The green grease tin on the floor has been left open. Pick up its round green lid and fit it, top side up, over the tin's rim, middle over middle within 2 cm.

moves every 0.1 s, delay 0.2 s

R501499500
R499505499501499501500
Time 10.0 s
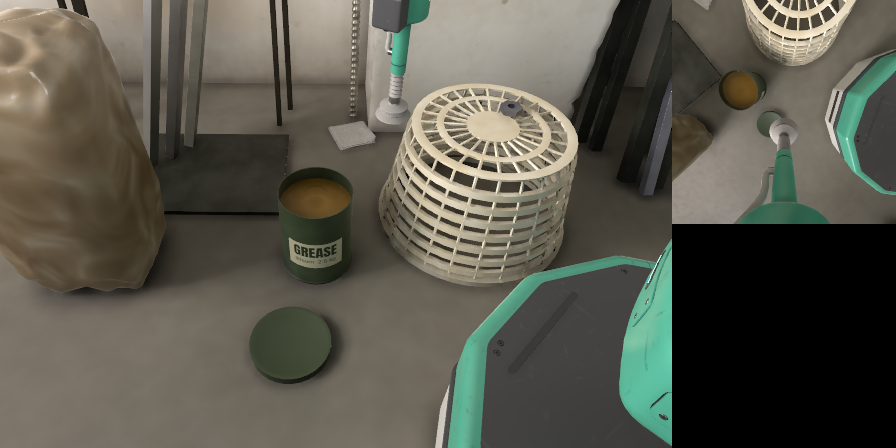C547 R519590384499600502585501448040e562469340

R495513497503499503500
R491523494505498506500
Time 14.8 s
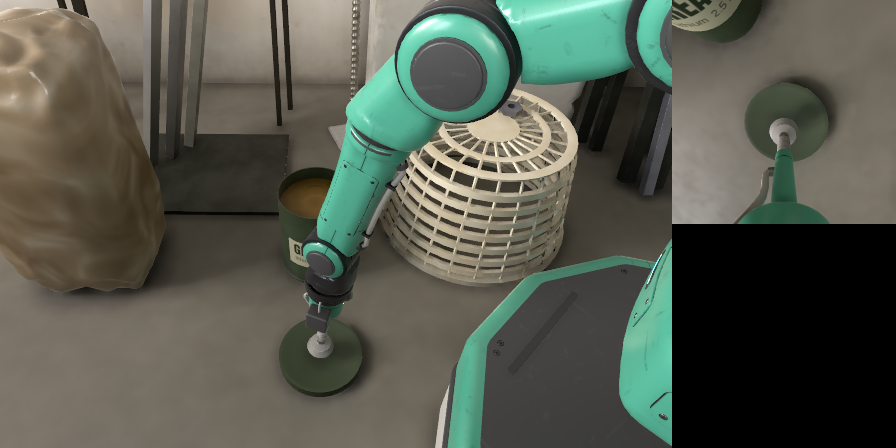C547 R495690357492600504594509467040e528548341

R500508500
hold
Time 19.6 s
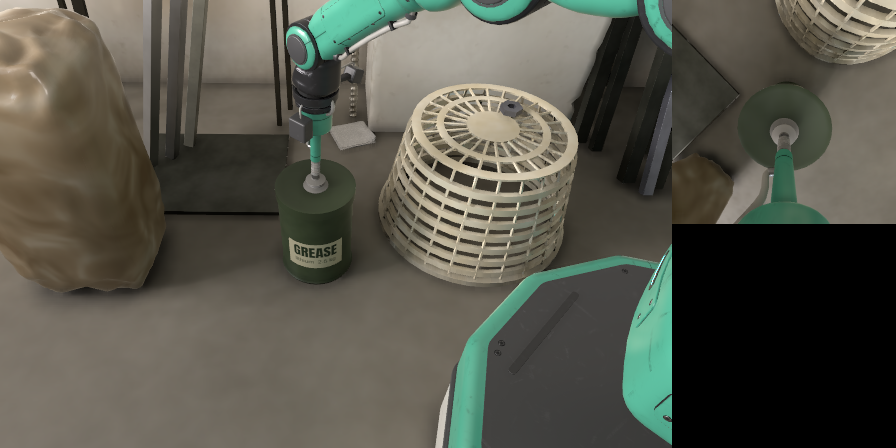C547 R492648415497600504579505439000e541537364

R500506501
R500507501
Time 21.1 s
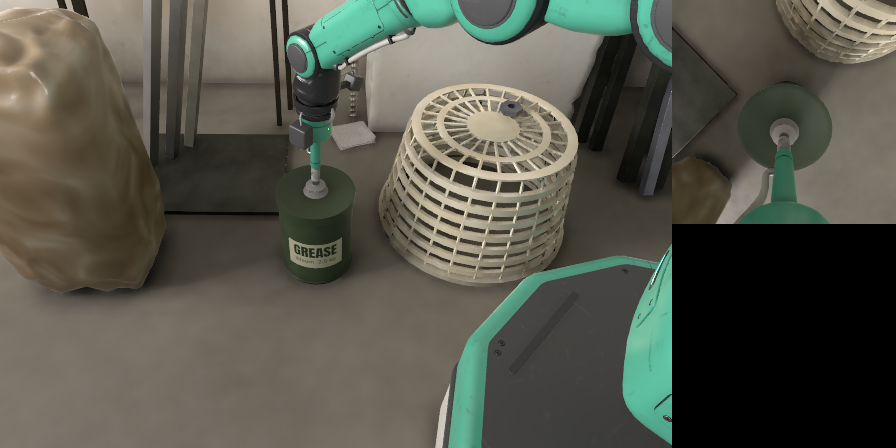C547 R492652415497600503579504439000e541542364

R500500500
hold
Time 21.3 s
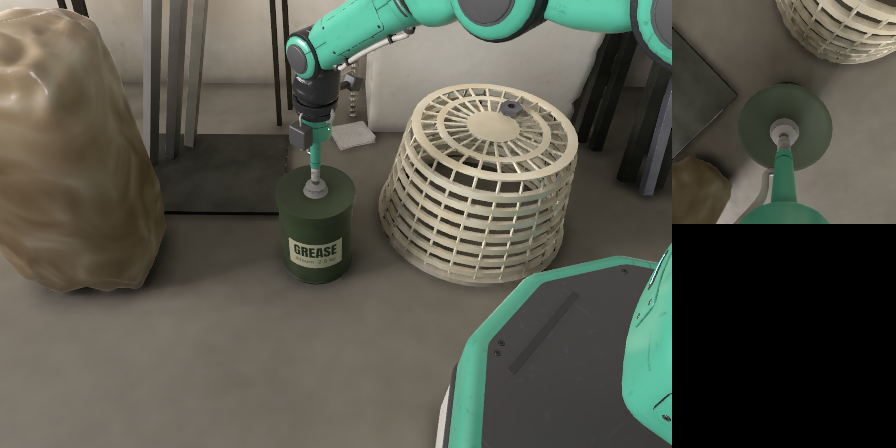C547 R492652415497600503579504439040e541541364

hold
R501498500
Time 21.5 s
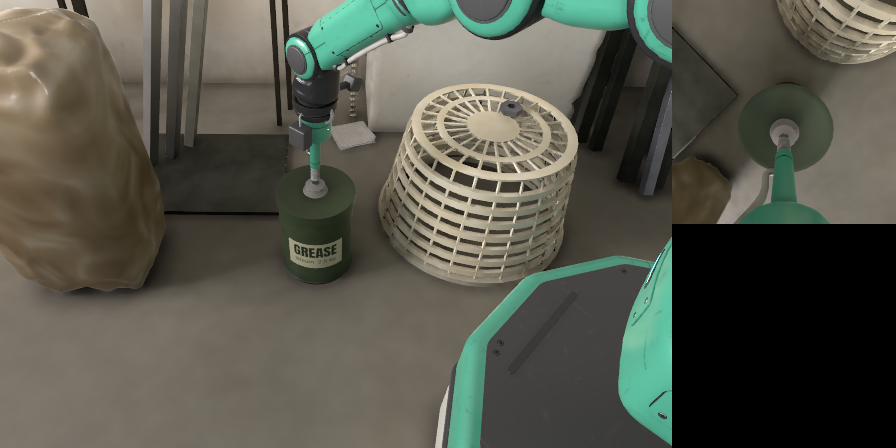C547 R492652415497600504579505439040e541540364

R501493500
R501486500501500501500
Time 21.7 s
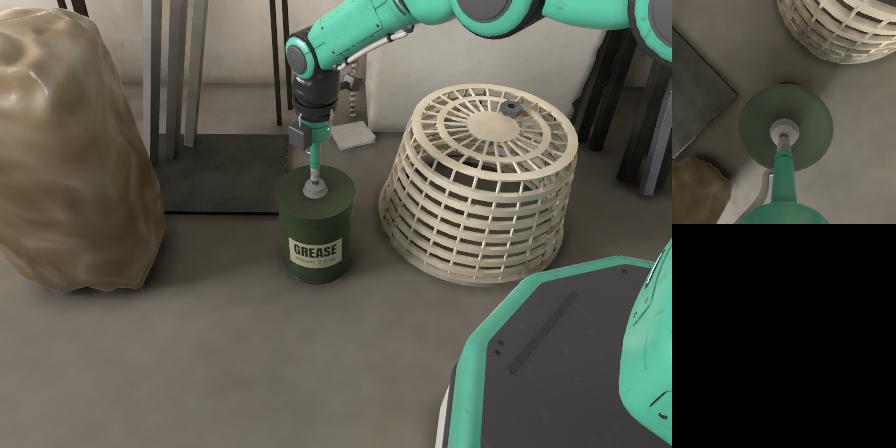C547 R492652415497600504579505439040e541540364

R500478499505500505500
R501472498509500508500
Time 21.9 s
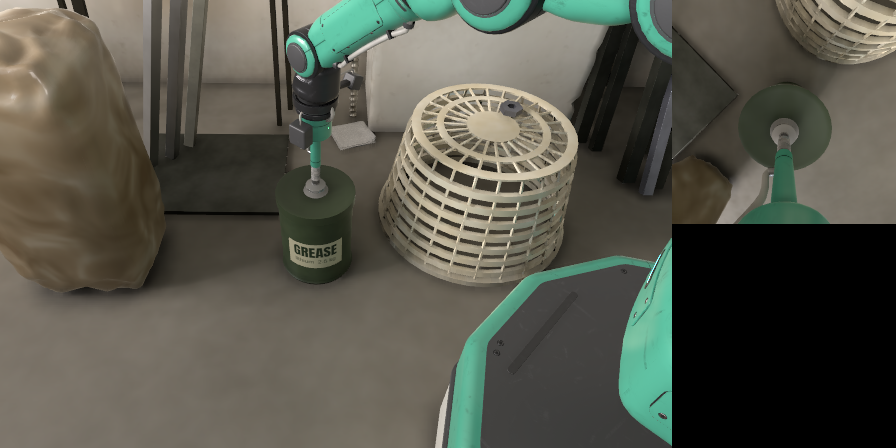C547 R492650415497600504579505439040e541539364

R503463496511500510500
R506456494511500511500
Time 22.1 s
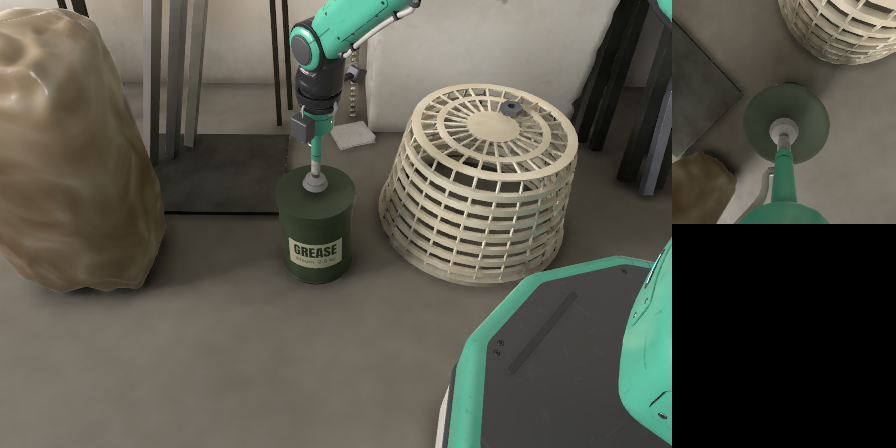C547 R492646415493599508579511440040e541532364

R507455492511500511500
R508461492510500510500
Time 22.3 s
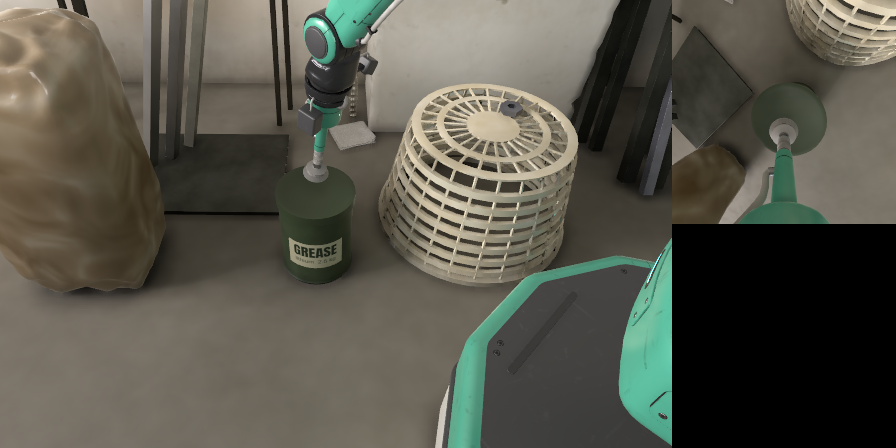C547 R493638414486598517578522441040e542518362

R506473494508500508500
R504485497506500506500
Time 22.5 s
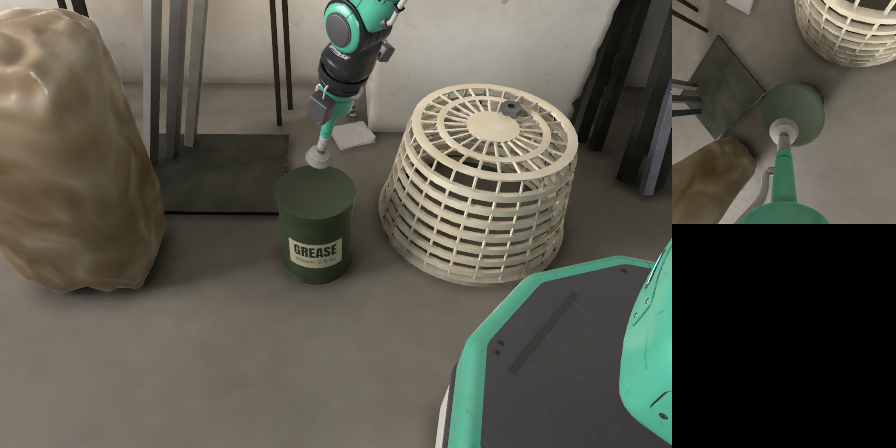C547 R495629412478594524576532443040e545506359

R502491498504500504500
R501490499504500504500
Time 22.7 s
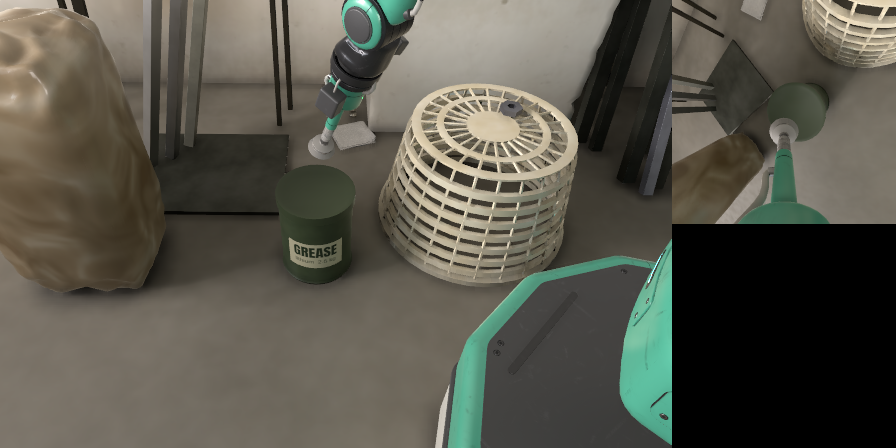C547 R496624411473592530574539445040e547498356

R502492498504500504500
R502495498
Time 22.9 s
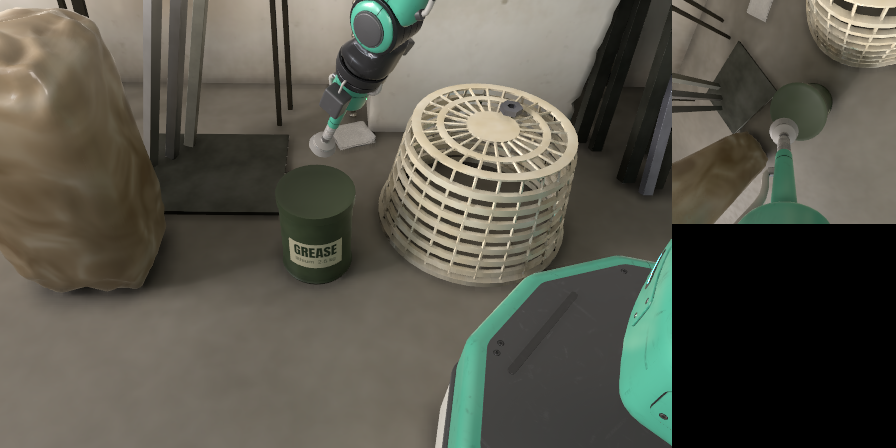C547 R496622411470590532573543446040e548496355

R501498499
R501499499501500500500
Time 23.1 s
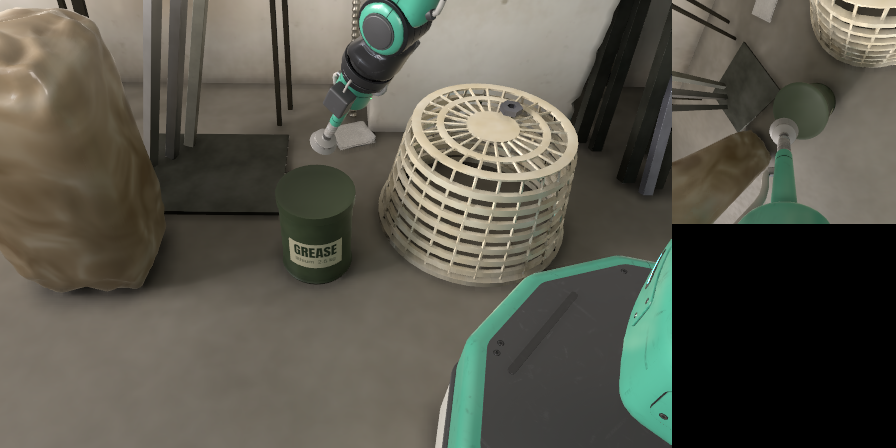C547 R497621410468588534571546447040e550495354

hold
R500499500
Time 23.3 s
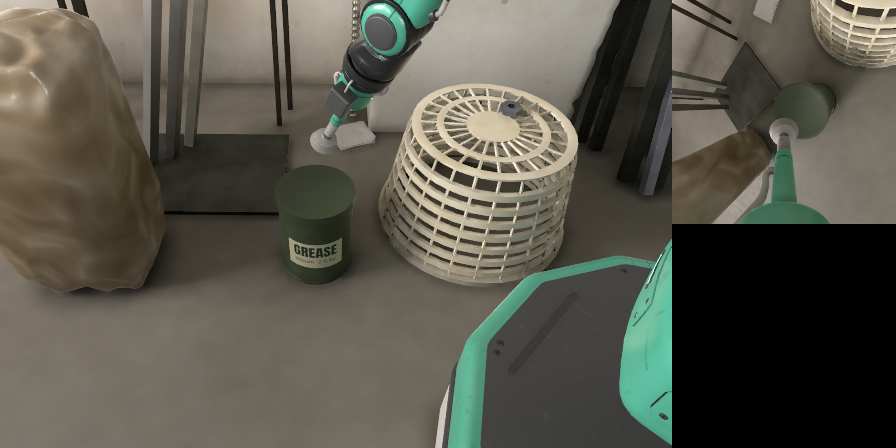C547 R497621410468588534571547448040e551495353

hold
hold
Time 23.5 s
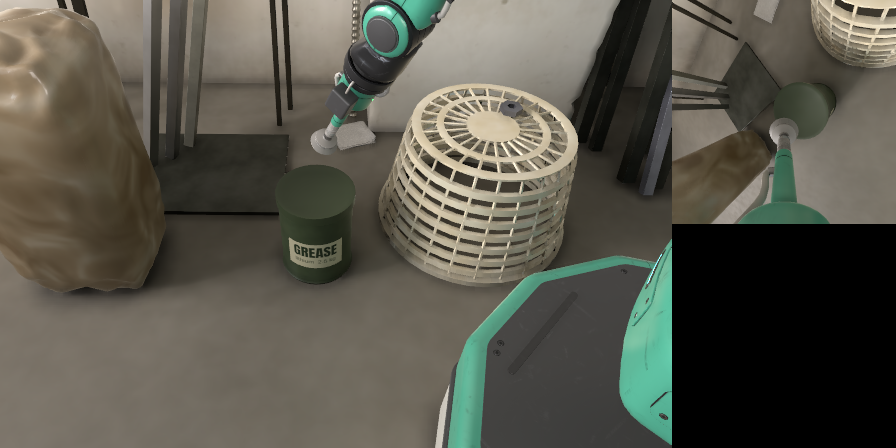C547 R497621410467588535571547448040e551496353

hold
hold
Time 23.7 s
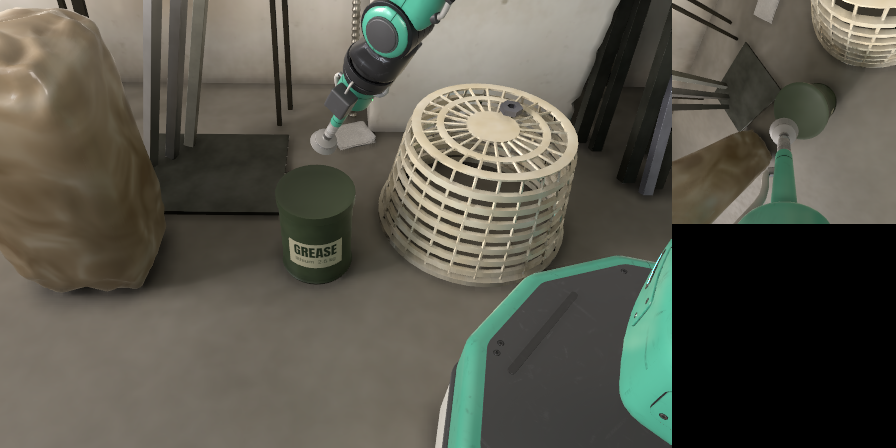C547 R497621410467588535571547448040e551496352

hold
hold
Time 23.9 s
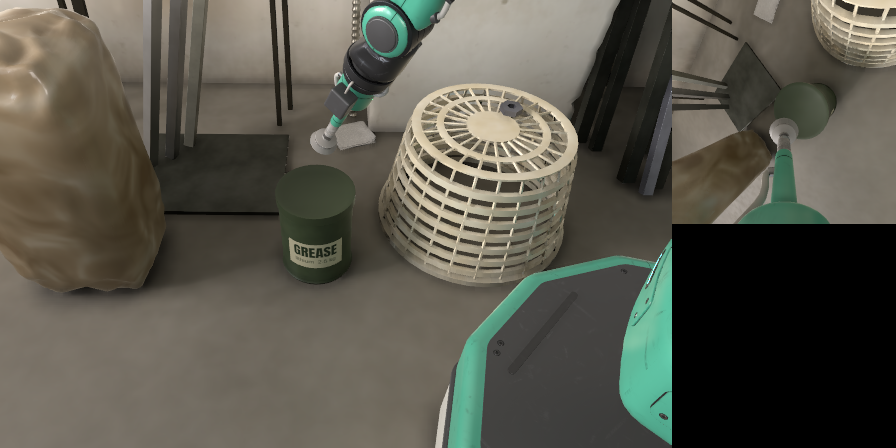C547 R497621410467588535571547448040e551496352

hold
hold
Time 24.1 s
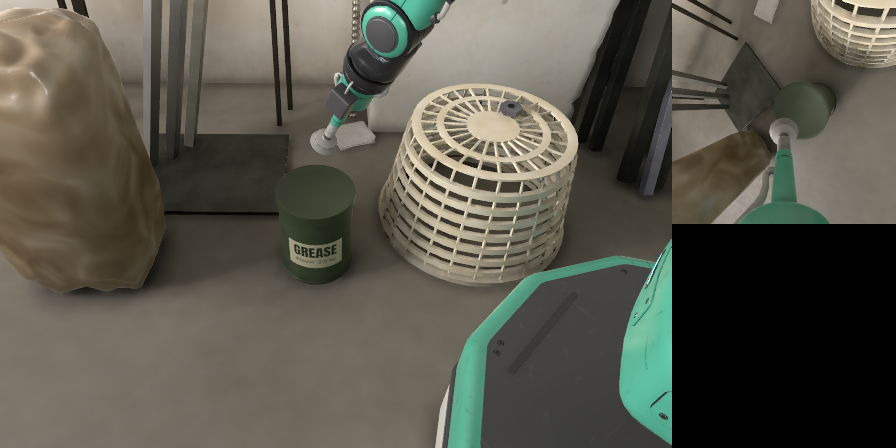C547 R497621410467588535571547448040e551496352

hold
hold
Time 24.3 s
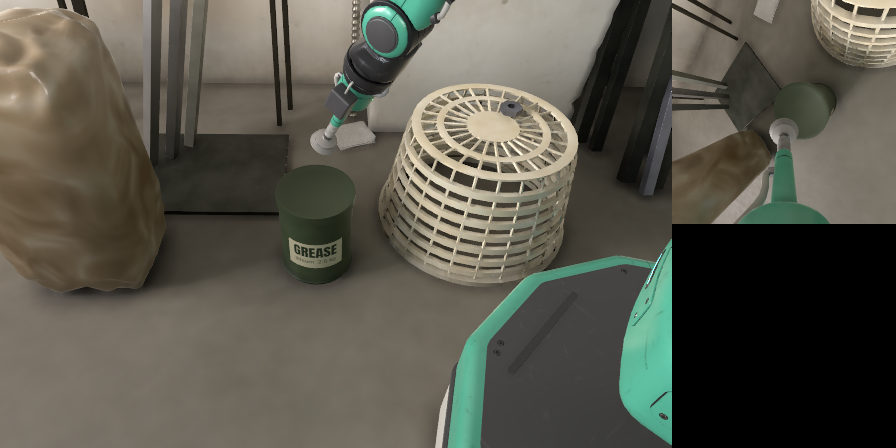C547 R497621410467588535571547448040e551496352

done
